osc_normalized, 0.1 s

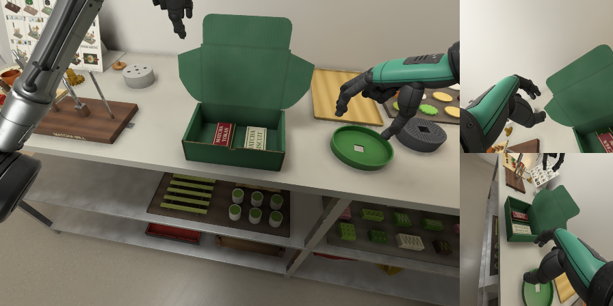R 448 -245 1044, 7 6 -100, 70 71 9, 70, tips 15 4 125, 24 89 126, 6 89 126, -10 40 66, -21 39 59. L 623 94 1152, 43 -3 -90, -90 5 -43, 36, tips 15 -21 125, 23 -73 126, 6 -72 126, -10 -40 66, -21 -39 60. Base. Head 0 41. Camera 132 1 1304, 67 0 -74, 0 -100 0

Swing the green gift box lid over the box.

[0.000, 0.000, 0.000, 0.000, 0.000, 0.000, -0.47, 0.000, 0.000, 0.000, 0.000, 0.000, 0.000, 0.000, 0.000, 0.000, 0.000, 0.000, 0.000, 0.000, 0.000, 0.000, 0.000, 0.000, 0.000, 0.000, 0.000, 0.000, 0.25, 0.000, 0.000, 0.000, 0.000, 0.000, 0.000, 0.000, 0.000, 0.000, 0.000, 0.000, 0.000, 0.000, 0.000, 0.000, -0.003, 0.123, -0.065, 0.000, 0.000]
